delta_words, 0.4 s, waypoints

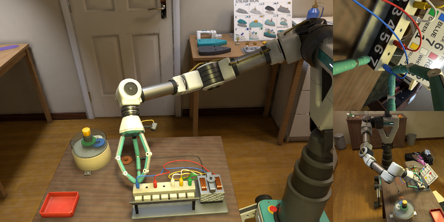R -118 644 578, 10 65 -75, -2 -75 -66, 35, tips 0 -47 199, 9 10 197, -6 10 196. Camera 719, -2 56 83, 100 4 0

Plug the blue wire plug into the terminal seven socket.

R down 15 away 2 tipaway 1 close 15t500500500i490491496m507490497
